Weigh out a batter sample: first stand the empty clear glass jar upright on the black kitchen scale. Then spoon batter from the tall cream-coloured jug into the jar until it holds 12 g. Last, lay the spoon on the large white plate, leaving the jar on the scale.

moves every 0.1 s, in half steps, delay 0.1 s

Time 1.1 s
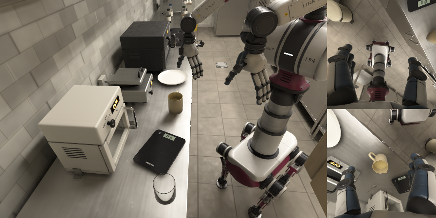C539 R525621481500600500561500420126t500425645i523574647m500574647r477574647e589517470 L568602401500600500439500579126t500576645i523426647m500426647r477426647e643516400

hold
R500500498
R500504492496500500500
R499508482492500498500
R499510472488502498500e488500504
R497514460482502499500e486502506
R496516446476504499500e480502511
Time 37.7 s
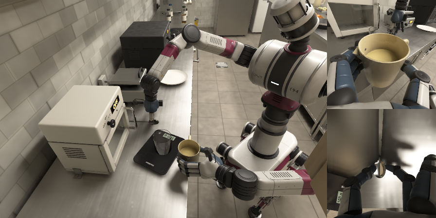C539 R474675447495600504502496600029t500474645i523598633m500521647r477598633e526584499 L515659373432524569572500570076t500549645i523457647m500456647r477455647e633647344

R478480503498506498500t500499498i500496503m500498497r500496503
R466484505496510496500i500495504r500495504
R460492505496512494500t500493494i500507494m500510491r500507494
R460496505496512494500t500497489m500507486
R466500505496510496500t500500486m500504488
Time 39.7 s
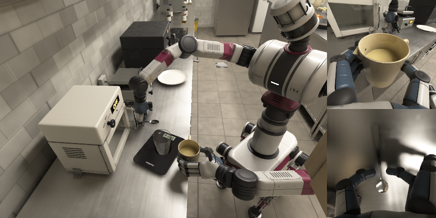C539 R462679449500600499514501599022t500478629i523598633m500518630r477598633e522596495 L515659373432524569572500570076t500549645i523457646m500456646r477455647e633647344

Ri500505495r500504497
Ri500505496m500501500
Rr500504497
Ri500505496r500503497
R500502500r500501499
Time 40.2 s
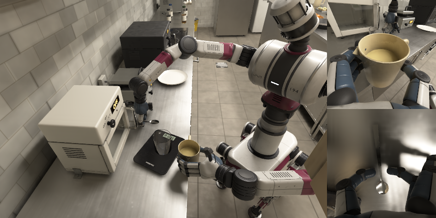C539 R462680449500600500514500599023t500479629i523601630m500519631r477602630e522596495 L515659373432524569572500570076t500549645i523457646m500456646r477455647e633647344

R500504500i500501499r500501499
hold
Ri500499501
Rr500502498
hold
Rt500503500m500497500
Rt500505500m500496500r500501499
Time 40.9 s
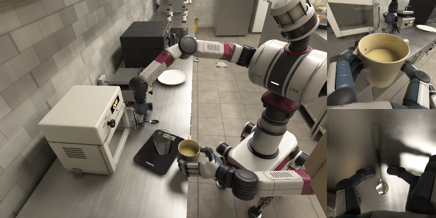C539 R462680449500600500514500599023t500479629i523603629m500519630r477602630e522597494 L515659373432524569572500570076t500549645i523457646m500456646r477455647e633647344

Rm500496500
Rt500504501m500496501
Rm500496501
Rt500503500m500496500
Rt500504500m500495500
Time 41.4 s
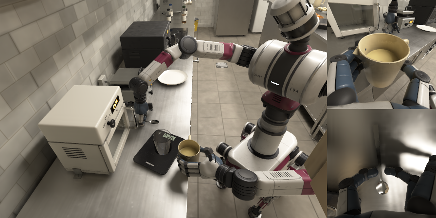C539 R462680449500600500514501599011t500484629i523603629m500513630r477601630e522596494 L515659373432524569572500570076t500549645i523457646m500456646r477455647e633647344

Rm500495500
Rt500504500m500496500
Rt500501500m500498500
Rt500500499i500499501m500498499
Rt500501498i500496504m500496497r500497502
Ri500493506r500494505
Rt500503499i500493506m500495498r500493506
R500504500i500493505m500496499r500493506
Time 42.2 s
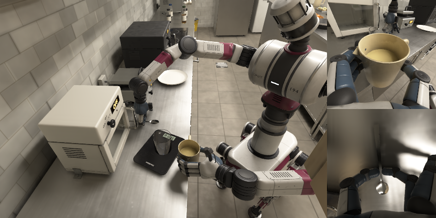C539 R462680449500600500514500599003t500487628i523600631m500508629r477600632e522596494 L515659373432524569572500570076t500549645i523457646m500456646r477455647e633647344

Ri500493505
Ri500493505r500494505
hold
R500502498r500494505
R500496498
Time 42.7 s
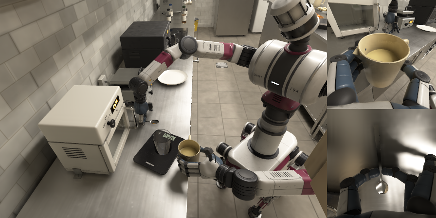C539 R462680449500600501514499599003t500487628i523597634m500507630r477597634e522596494 L515659373432524569572500570076t500549645i523457646m500456646r477455647e633647344

R500492498t500503499i500493505m500496498
R500486500
R500480500i500493504m500495498e504484502
R500476500t500503498i500494504
R502466500t500504498i500495503r500499501
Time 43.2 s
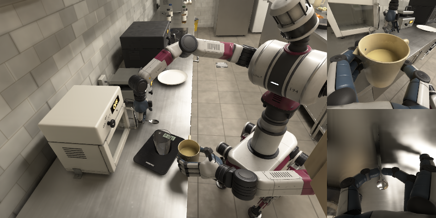C539 R462676449500600500514500599002t500488629i523588640m500507630r477592638e523594495 L515659373432524569572500570076t500549645i523457646m500456646r477455647e633647344

R502454500i500495502
R512438496500506500500i500498501
R524428491500516498500i500498501
R541428485500526498500
R557434478500534498500
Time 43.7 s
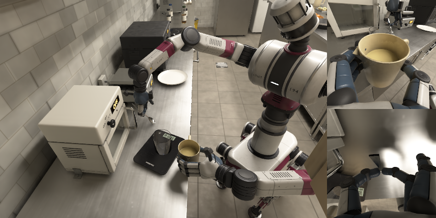C539 R465662447500600499522501598002t500488629i523583643m500508631r477591639e525586496 L515659373432524569572500570076t500549645i523457646m500456646r477455647e633647344

R563438468500540498500
R559444458500544498500e534446487
R548454442498544498500e529460463
R539464425498542498500e518484449
R533472417500540498500e508506442
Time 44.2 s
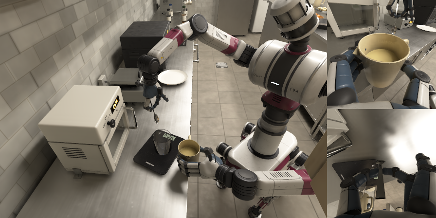C539 R480647436500600498556501583002t500488629i523583643m500508631r477590639e533572494 L515658373432524569572500570076t500549645i523457646m500456646r477455647e633647344

R529478415500540498500e506516442
R523490411498534498500e504528436 Le500502500
R517498409498528498500e507538424
R511510416500522498500m500494496e507550424
R505514424500516500500e510554430
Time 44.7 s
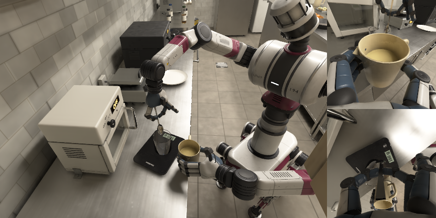C539 R486644412501600498579500561002t500488629i523583643m500508631r477590639e535577477 L515659373432524569572500570076t500549645i523457646m500456646r477455647e633648344

R504512444498510500500
R505508462498506500500
R501506480t500502499m500497499r500501499
R500504492500502500500t500502499
hold
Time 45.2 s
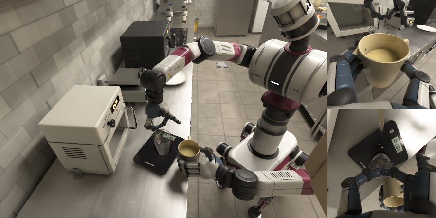C539 R486647401502600498583500555000t500490628i523583643m500504629r477590640e537588463 L515659373432524569572500570076t500549645i523457646m500456646r477455647e633647344

Rm500497499
hold
Rt500503499
hold
Rt500501500i500502499m500499500r500505496
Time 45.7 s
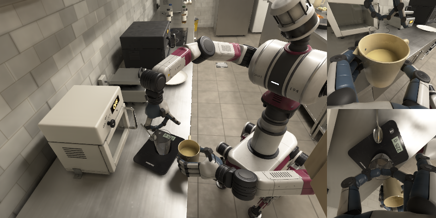C539 R486647401502600498584500555000t500490628i523583643m500504629r477588641e537588463 L515659373432524569572500570076t500549645i523457646m500456646r477455647e633647344

Rt500501500i500505497r500506495
Ri500506497m500498499r500507495
R496500508500498502500i500505497m500499499r500505497
R489504528t500497500i500508495m500504500r500510493
R482506549498496504500t500492501i500511492m500511500r500507495
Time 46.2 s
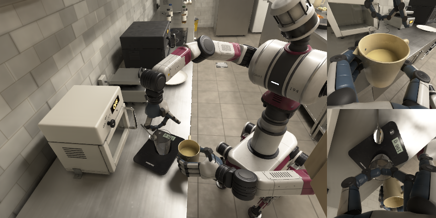C539 R486647402501600498583501556000t500490629i523589640m500505630r477592638e537587464 L515659373432524569572500570076t500549645i523457646m500456646r477455647e633647344

R476510563498494506500t500490502i500512491m500512501
R472516569498492508500t500493500i500509493r500504496
R470530565500494506500r500505495
R472544555500494504500m500502500r500505495
R473558541500496504500
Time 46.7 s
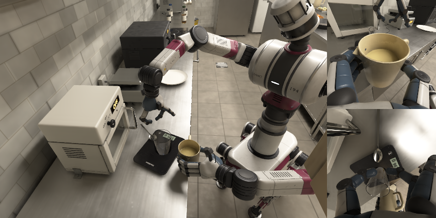C539 R479652418496600497580505560018t500481629i523602630m500517631r477600631e531581480 L515659373432524569572500570076t500549645i523457646m500456646r477455647e633647344

R477566531500498504500
R479570525500498504500
R481562523
R485548517500498502500
R490530510
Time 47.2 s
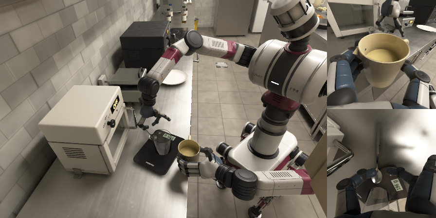C539 R473669426493600497578507562019t500481629i523602630m500518631r477602629e527587485 L515659373432524569572500570076t500549645i523457646m500456646r477455647e633647344

R496514504
hold
hold
hold
R496508496498498500500
R492518492498496498500
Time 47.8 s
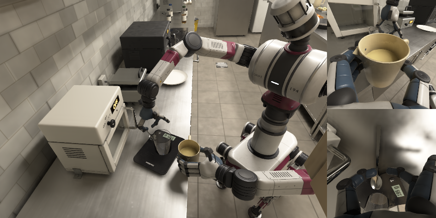C539 R472672427493600496578508562019t500481629i523602630m500518631r477602629e526590486 L515659373432524569572500570076t500549645i523457646m500456646r477455647e633647344

R492522494498498498500
R494518496
R498512498498500500500
R500512498
hold
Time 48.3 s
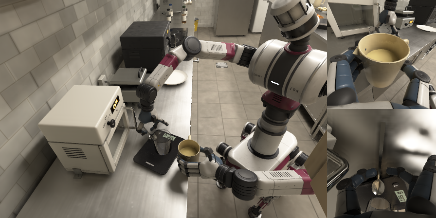C539 R470677425494600495577508563019t500481629i523602630m500518631r477602629e525594484 L515658373432524569572500570076t500549645i523457646m500456646r477455647e633647344

hold
R500498500
hold
Rt500505500m500496500
Rt500506500m500495500
Rm500495500
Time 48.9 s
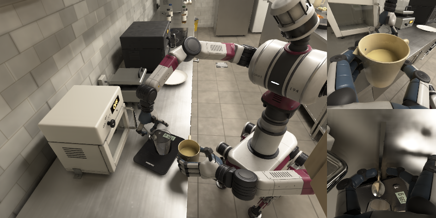C539 R470678425494600495577508563018t500481629i523602630m500517631r477602629e525595484 L515659373432524569572500570076t500549645i523457646m500456646r477455647e633647344

Rt500504500m500495500
Rt500503500m500495500
Rt500503500m500495500
Rt500499499m500499499
Rt500501498i500499500m500497497r500499501
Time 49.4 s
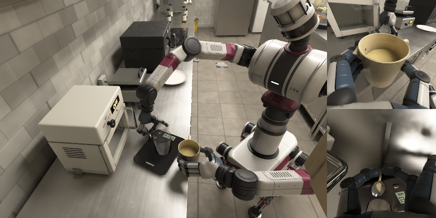C539 R470678425494600495577508563006t500487629i523602630m500510631r477602629e525595484 L515659373432524569572500570076t500549645i523457646m500456646r477455647e633647344

Rt500502498i500496504m500495497r500497503
Ri500494505r500495504
Rt500503499i500495504r500494505
Ri500495504r500494505
Ri500495504r500494505
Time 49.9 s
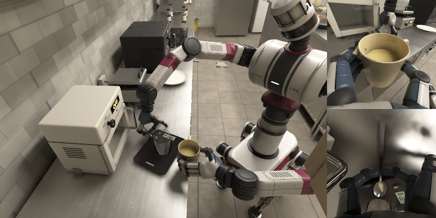C539 R470677425494600495577508563004t500487628i523597634m500509630r477598633e525595484 L515659373432524569572500570076t500549645i523457646m500456646r477455647e633647344

Rt500503499r500493505
R500496500
R502492500i500496503r500493504
R504486502m500496499r500493504e504480500
R504482504r500493504e504480504
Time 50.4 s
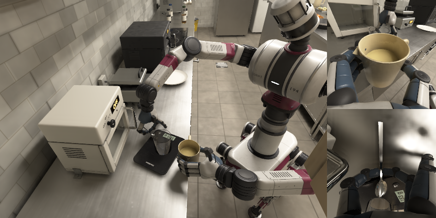C539 R470677425494600495577508563002t500488628i523593637m500508630r477590638e525594484 L515659373432524569572500570076t500549645i523457646m500456646r477455647e633647344

R506476502m500496498r500495503
R506472504t500503499m500496498r500496503
R506470504
R506470504m500495497
R506474504r500499500
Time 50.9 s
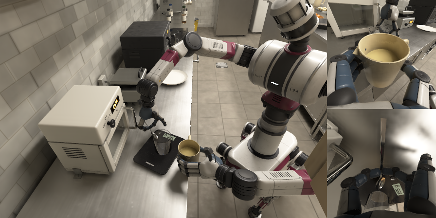C539 R472670426494600495577508563001t500489628i523591638m500508631r477583643e526589486 L515658373432524569572500570076t500549645i523457646m500456646r477455647e633648344

R506478504r500500499
hold
hold
hold
hold
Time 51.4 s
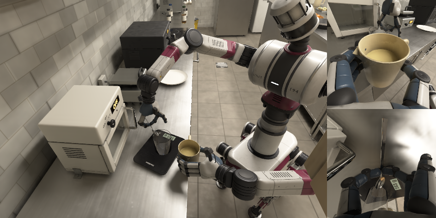C539 R473666427494600495577508563001t500490628i523591638m500508631r477582642e527586487 L515659373432524569572500570076t500549645i523457646m500456646r477455647e633648344

R502480502500500498500
R504460502498500496500
R504444504498498496500
R506436506496498496500
R508428502496500494500
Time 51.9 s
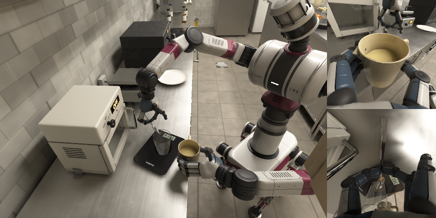C539 R473659427496600494577507563001t500490628i523591638m500508631r477583642e528584489 L515659373432524569572500570076t500549645i523457646m500456646r477455647e633648344

R510428498496500492500
R515440479496500488500
R521454459494500486500
R524472443492498486500
R526484435492498486500
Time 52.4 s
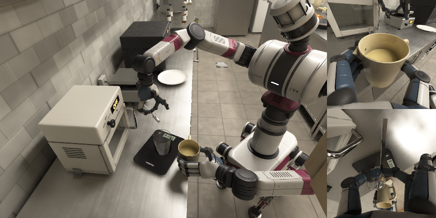C539 R477643423504599489577504563001t500490628i523591638m500508631r477583642e529581487 L515659373432524569572500570076t500549645i523457646m500456646r477455647e633648344

R528496433492500488500
R528506433492500488500
R524516441t500501500m500494496r500499501
R520524451496500494500e501540464
R517524465
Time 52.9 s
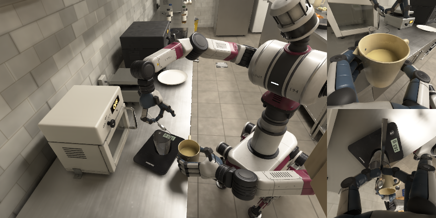C539 R484642405514597482577500564001t500490628i523591638m500508631r477583642e531588473 L515659373432524569572500570076t500549645i523457646m500456646r477455647e633648344

R511520478498500498500
hold
R504502496
hold
hold
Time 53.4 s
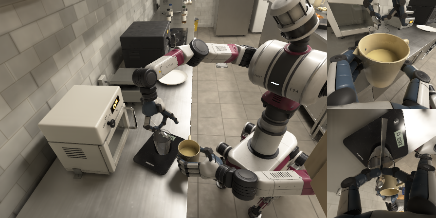C539 R486646400516597481577500564001t500489628i523591638m500508631r477582643e531593469 L515659373432524569572500570076t500549645i523457646m500456646r477455647e633648344

R500510500
R500522500
R500526502
R500522502
R500516500
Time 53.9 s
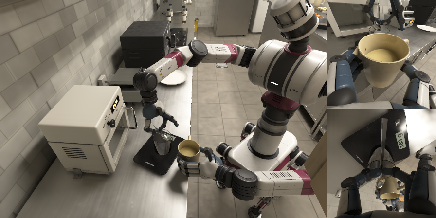C539 R486651400516597481577500564001t500489628i523591638m500508631r477582643e530594470 L515659373432524569572500570076t500549645i523457646m500456646r477455647e633648344

R500512500
hold
hold
hold
Rt500501500m500495496
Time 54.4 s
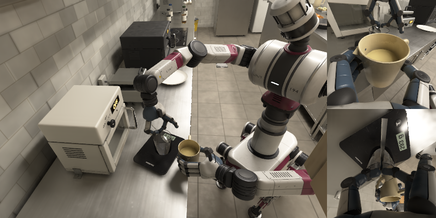C539 R486653400516597481577500564001t500489628i523591638m500508631r477582643e530595470 L515659373432524569572500570076t500549645i523457646m500456646r477455647e633648344

Rm500498499
Rt500499500m500501500
Rt500498500m500502500
Rt500496500m500504500
Rt500495500m500505500
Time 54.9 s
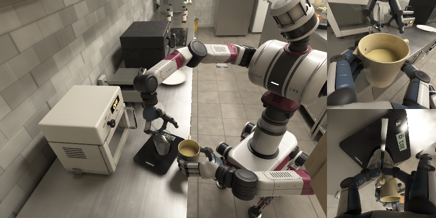C539 R486653400516597481577500564004t500488628i523591638m500509631r477582643e530595470 L515659373432524569572500570076t500549645i523457646m500456646r477455647e633648344

Rt500491501i500505496m500510500r500510494
Rt500493500i500508493m500508500r500514492
Rr500513491
Rt500498500i500508494r500511492
Rr500504496
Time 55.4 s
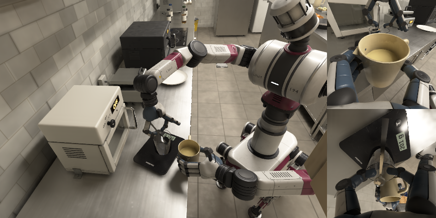C539 R486653400516597481577500564021t500480628i523594636m500519631r477596635e530595470 L515659373432524569572500570076t500549645i523457646m500456646r477455647e633648344

Ri500506495
Rr500504496
Ri500504496
Ri500504496
Rr500502499
hold
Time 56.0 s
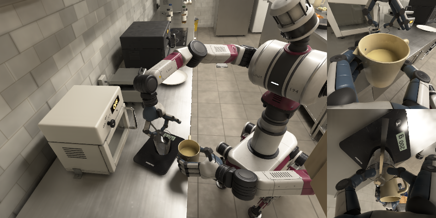C539 R486653400516597481577500564023t500479629i523599632m500519631r477602629e530595470 L515659373432524569572500570076t500549645i523457646m500456646r477455647e633648344

R500496500
R502482500500502502500
R502466502502506506500 Lm500516499r500516500
R504458506504514514500
R508460510507520522500
R508466510507520522500
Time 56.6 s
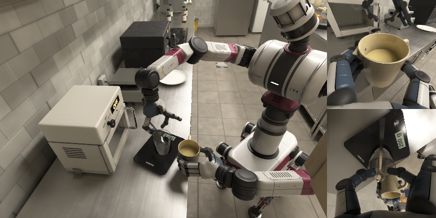C539 R486647400510598482580503560023t500479629i523599632m500519631r477603629e531590473 L515659373432524569572500570076t500549645i523457646m500456646r477455647e633648344

R506474508505516516500
R502486504502508508500
hold
hold
hold
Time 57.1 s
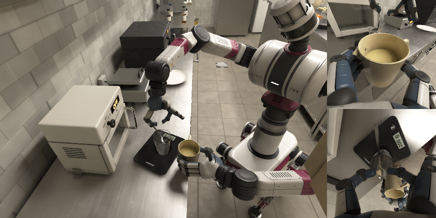C539 R487642402497599485586511551023t500479629i523599632m500519631r477603629e533580477 L515659373432524569572500570076t500549645i523457646m500456646r477455648e633648344

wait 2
Rt500498503i500503498m500502502r500499501
Rt500487512i500496503m500513511r500492506
Rt500469518i500489508m500533517r500484511
Rt500456514i500481512m500542513r500477514
Rt500458505i500480511m500536505r500479511
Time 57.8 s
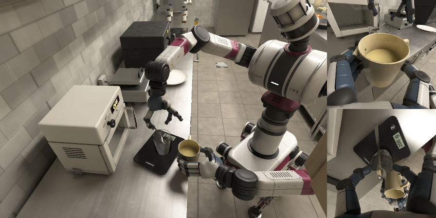C539 R487642402497599485585511551064t500460644i523593637m500542646r477591637e533580477 L515659373432524569572500570076t500549645i523457646m500456646r477455648e633648344

Rt500475500i500484508
Rt500486497m500511498
Ri500496501m500507498
Rm500505499
R500500504502494504500t500507500i500492500m500492500r500490501
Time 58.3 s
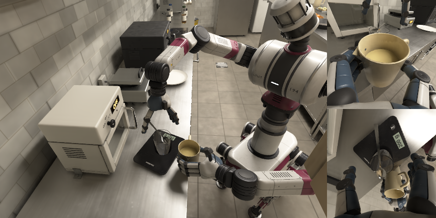C539 R487642402497599485585511551126t500426646i523574647m500572647r477574646e533580477 L515659373432524569572500570076t500549645i523457646m500456646r477455648e633648344

R500498508502484508500t500511499i500488500m500487500r500487500
R500496514502472512500t500511499i500488500m500488500r500488500
R499496522503460516500t500508499i500489499m500489499r500489499
R499496526505452520500t500507500i500489500m500489500r500488500
R499496526505450520500t500506500i500488500m500488500r500488500
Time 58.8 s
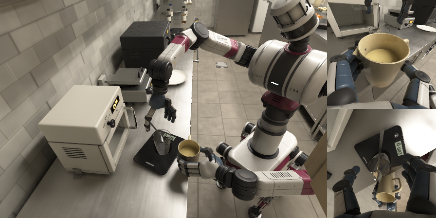C539 R487641405490599486569517570101t500438645i523557647m500556647r477557646e533578481 L515659373432524569572500570076t500549645i523457646m500456646r477455648e633648344

R499494526505450520500t500506500i500488500m500488500r500487500
R499496528507450520500t500507500i500488500m500488500r500488500
R499496528507450522500t500509500i500488500m500488500r500488500
R499496528505450522500t500510500i500488500m500488500r500488500
R497496528505450520500t500511500i500488500m500488500r500488500
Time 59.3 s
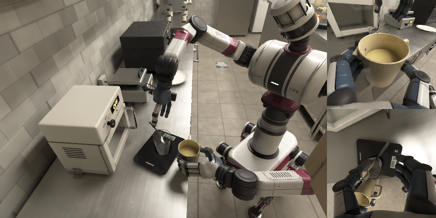C539 R486640412478596484526522594073t500448645i523539647m500538647r477538647e532574492 L515659373432524569572500570076t500549645i523457646m500456646r477455648e633648344

R497496528505450520500t500511499i500488500m500488500r500488500
R499496526505450520500t500510499i500488500m500488500r500488500
R499496528505450520500t500511500i500489500m500490500r500490500
R497496528505452520500t500512500i500495500m500495500r500495500
R497498528507452520500t500512500i500496500m500496500r500497500
